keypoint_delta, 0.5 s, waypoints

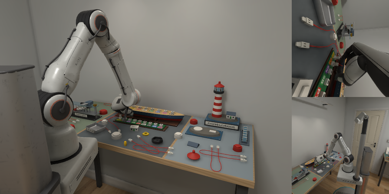R -139 485 1237, 28 68 68, -89 -9 45, 6, tips 24 47 155, 25 87 157, 9 62 102, -14 57 92, -31 57 81. Base. Camera 534, -1 29 96, 100 2 0

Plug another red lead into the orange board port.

R497500498497498503505499499t500503500i500497500m500500503r500500501l501499504 B500500500
